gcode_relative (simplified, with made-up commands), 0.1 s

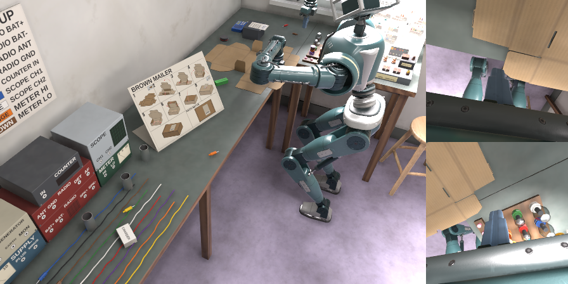R 351 -406 163, 5 0 -100, -22 -98 -1, 0. L 358 72 71, 0 -1 -100, 0 -100 1, 0. Base. Camera -77 1563 1083, 34 -64 -69, -89 -46 0

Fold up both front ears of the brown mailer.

T1 G91 G1 X-3.9 Y-3.9 Z-2.3 A0.7 B0.0 C-0.8 S0.0
T2 G91 G1 X0.0 Y0.0 Z0.0 A0.0 B0.0 C0.0 S0.3
